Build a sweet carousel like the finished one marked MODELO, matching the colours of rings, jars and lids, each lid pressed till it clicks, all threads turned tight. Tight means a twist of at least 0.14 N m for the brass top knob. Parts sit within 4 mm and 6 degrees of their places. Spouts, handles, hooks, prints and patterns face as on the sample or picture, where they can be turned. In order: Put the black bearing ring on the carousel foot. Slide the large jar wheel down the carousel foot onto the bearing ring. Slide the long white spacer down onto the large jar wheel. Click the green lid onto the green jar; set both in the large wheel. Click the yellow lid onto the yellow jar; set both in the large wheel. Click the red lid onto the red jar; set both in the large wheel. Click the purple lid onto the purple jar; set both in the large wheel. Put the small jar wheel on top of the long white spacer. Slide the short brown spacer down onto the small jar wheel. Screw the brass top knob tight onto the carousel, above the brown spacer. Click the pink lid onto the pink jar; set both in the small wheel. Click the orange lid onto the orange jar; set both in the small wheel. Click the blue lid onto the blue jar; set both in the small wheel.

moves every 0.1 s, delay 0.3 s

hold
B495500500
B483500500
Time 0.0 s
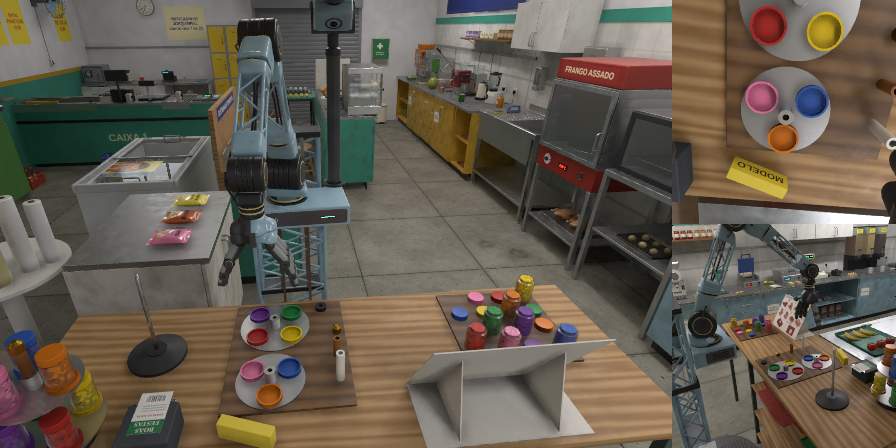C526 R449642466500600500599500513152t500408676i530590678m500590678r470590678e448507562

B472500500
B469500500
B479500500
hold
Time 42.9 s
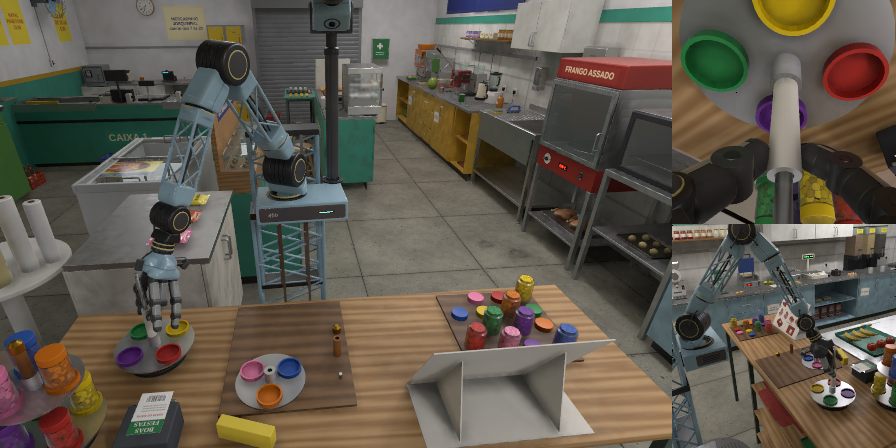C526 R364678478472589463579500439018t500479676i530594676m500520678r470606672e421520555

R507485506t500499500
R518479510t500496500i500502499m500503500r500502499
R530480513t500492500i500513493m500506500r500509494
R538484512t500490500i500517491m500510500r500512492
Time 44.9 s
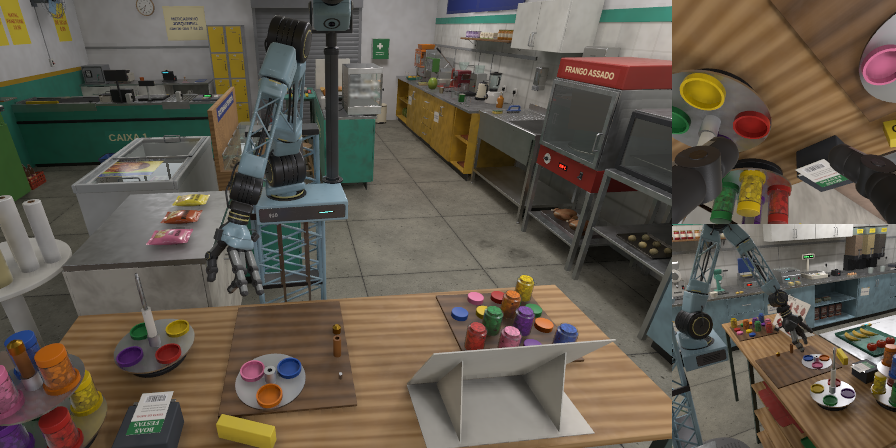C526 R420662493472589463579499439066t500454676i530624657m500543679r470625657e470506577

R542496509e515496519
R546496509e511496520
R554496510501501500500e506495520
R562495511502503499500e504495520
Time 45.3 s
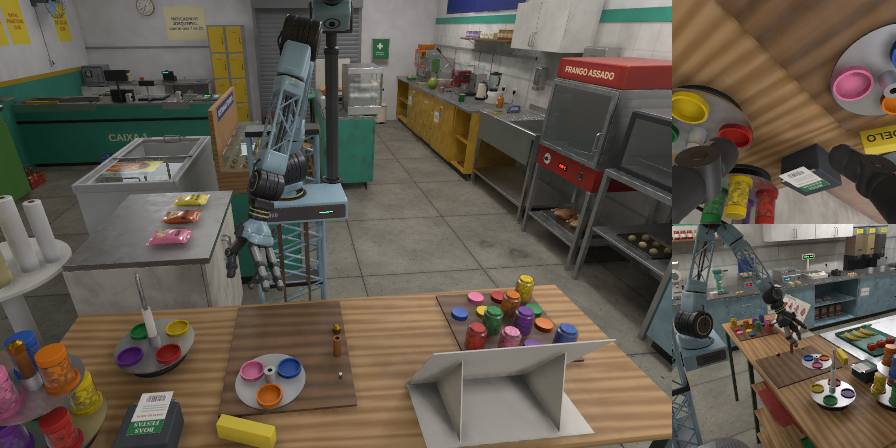C526 R435661496472589463579500439066t500454676i530624657m500543679r470625657e477505584

R569494513503504498500e505496519
R572494514503505497500e507498515
R572494514504505496500e508499511
R572494514504506496500
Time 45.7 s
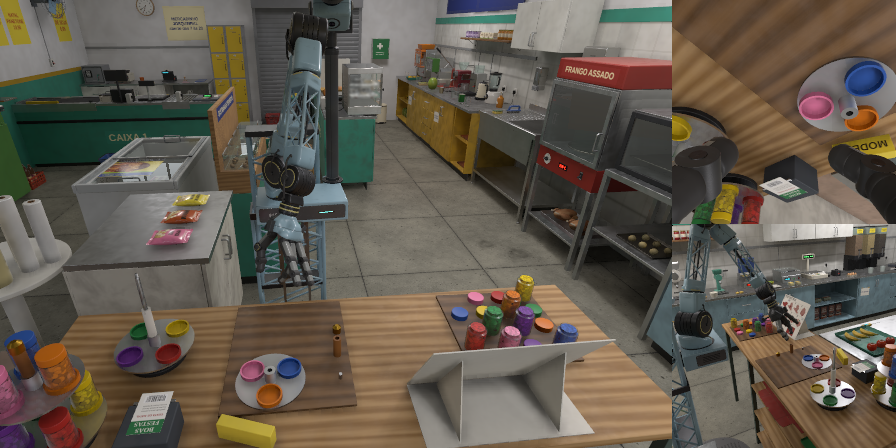C526 R459659500472589466577500436066t500454676i530624657m500543679r470625657e481504592

R571494514505506496500
R572494514505507496500
R571494513505507495500
R571495514504507495500
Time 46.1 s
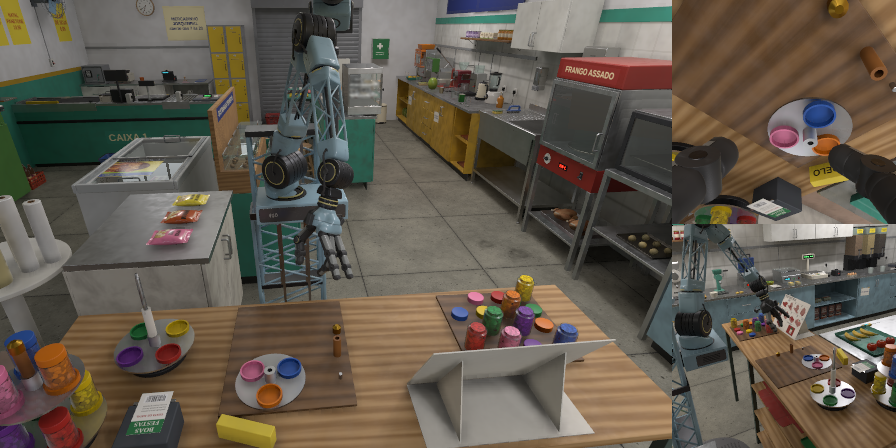C526 R485656505473592471573500431066t500454676i530624657m500543679r470625657e484504596

R571495514504506495500
R571494514504506495500
R571494513504507494500
R570494513504507494500
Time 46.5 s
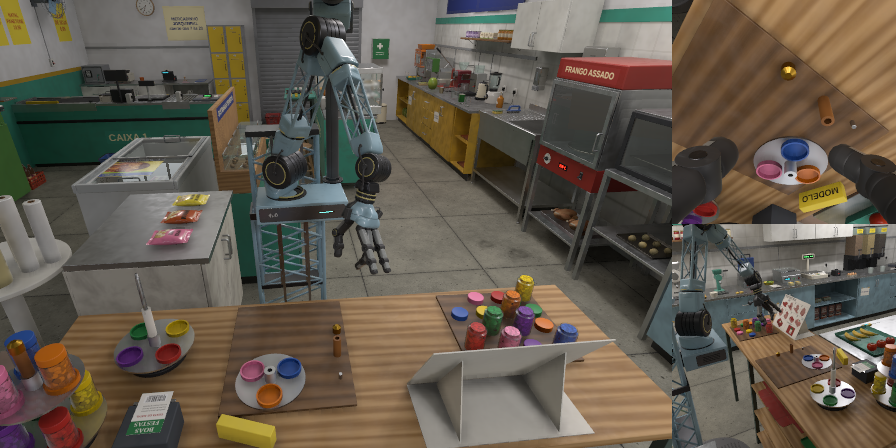C526 R513654511475594478566500425066t500454676i530624657m500544679r470625657e491506597

R571494513504507494500e527512498
R571493513504506495500e528513499
R571494514504506495500e528515498
R570494514503507494500
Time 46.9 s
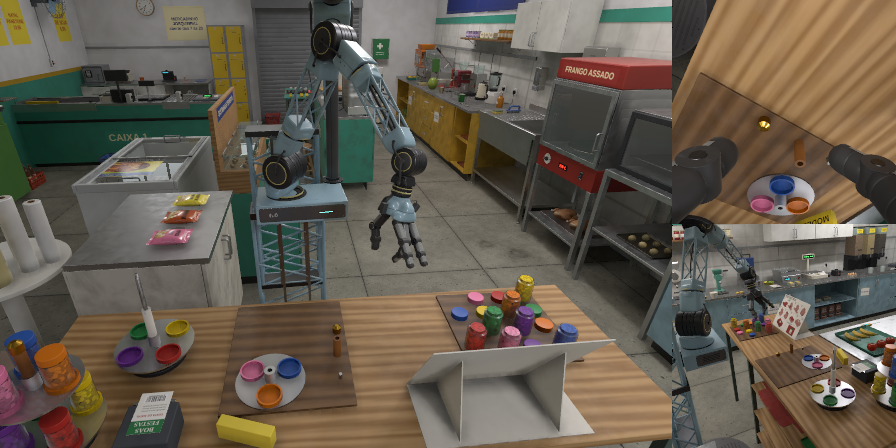C526 R546651517480597486557500418066t500454676i530624657m500544679r470625657e503511596

R570493514503507494500
R570493514503507494500
R570494514503506494500
R570494513502506494500
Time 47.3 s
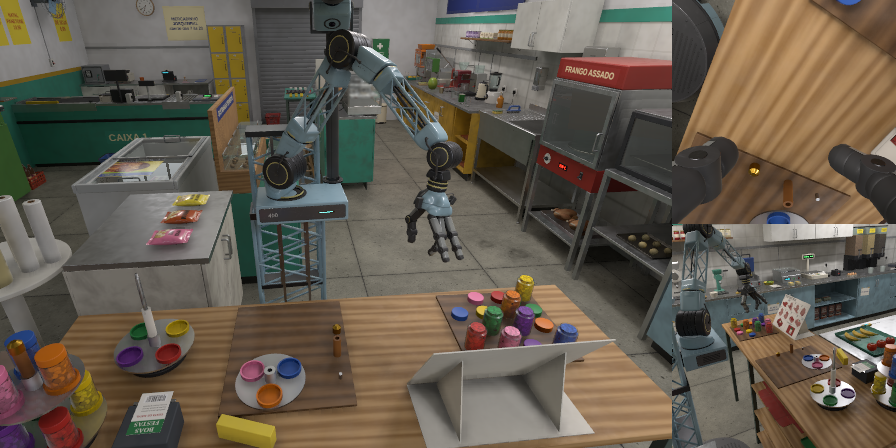C526 R575648523486599492549500413066t500454676i530624657m500544679r470625657e514517595

R570493514502507494500
R570493514502507494500e531525499
R569493514502506494500e532527499
R569493514502505495500e533531498
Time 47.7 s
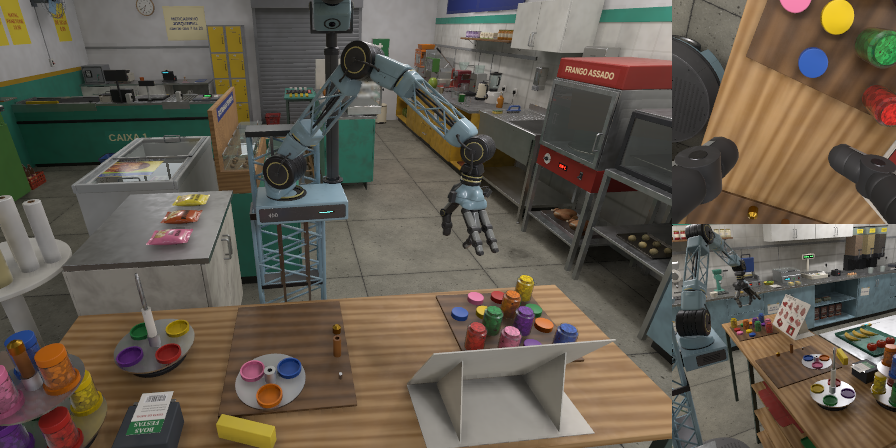C526 R600646528491600496543500409066t500454676i530624657m500544679r470625657e523523594

R569493514501504496500
R570494513501504496500
R566495513
R558495512
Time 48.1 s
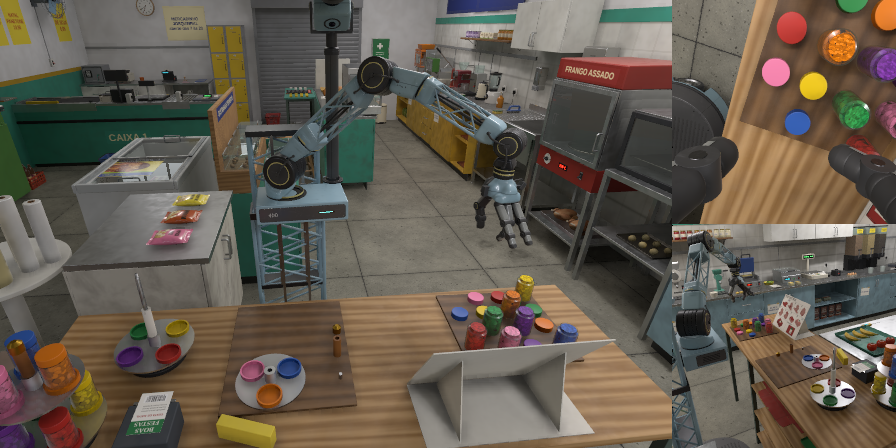C526 R632642535497600499534500406066t500454676i530624657m500544679r470625657e540538593

R545496509
R532497506
R518498502
R507499500
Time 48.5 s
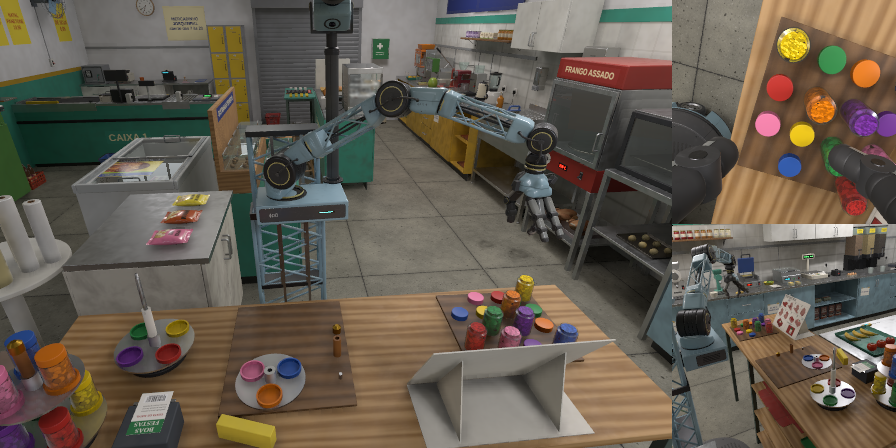C526 R656640540499600500532500405066t500454676i530624657m500544679r470625657e553557591

hold
R499500500500501499500
hold
hold
